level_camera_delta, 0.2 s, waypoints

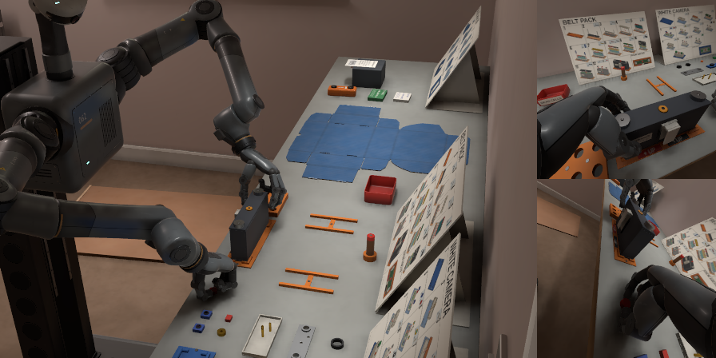R -145 951 1247, 0 100 0, 72 0 69, 6, tips 18 30 107, 25 60 109, 6 44 75, -13 40 67. L -48 873 1519, -14 86 -49, -96 0 28, 54, tips 17 -11 124, 27 -82 125, 6 -82 125, -13 -40 67. Base. Camera 1789, -1 47 88, 100 3 0

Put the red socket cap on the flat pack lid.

R500501500500500500499t500501499i500499500m500500498r500500498 L500500500500500500499t500500500i500500500m500500500r500499499 B500500500
